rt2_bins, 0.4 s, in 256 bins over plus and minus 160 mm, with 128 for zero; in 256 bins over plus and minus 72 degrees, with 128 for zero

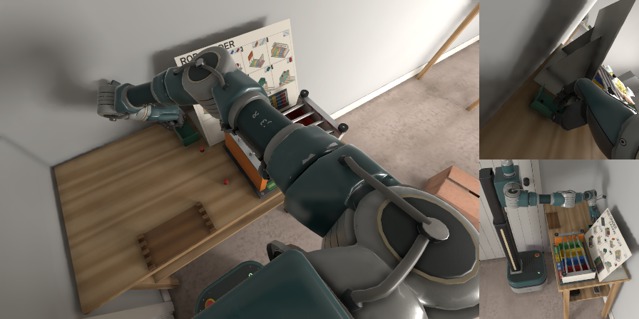R 643 -103 61, 1 -10 -99, 3 -99 10, 15, tips 15 32 124, 24 62 126, 6 61 125, -10 40 66, -22 39 60. Base. Head -32 59. Camera 113 -38 630, 44 -28 -86, -53 -85 0

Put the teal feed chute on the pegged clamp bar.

0 128 128 107 128 128 128 215 128 128 128 128 128 128 128 128 128 128 128 128 128 128 128 128 128 128 128 128
